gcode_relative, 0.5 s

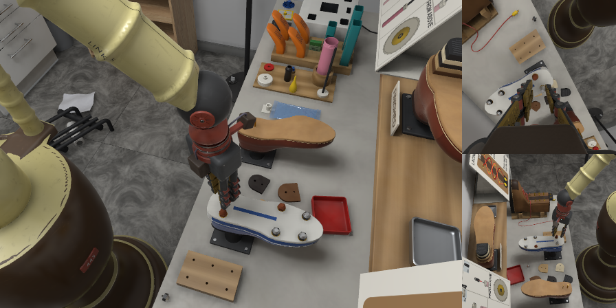R 478 203 235, 6 4 -100, -92 39 -4, 30. Camera 634 -109 854, -23 54 -81, 92 39 -1

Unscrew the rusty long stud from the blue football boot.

G91 G1 X6.6 Y-10.8 Z-5.6 A-1.1 B2.1 C-0.7 S29.6
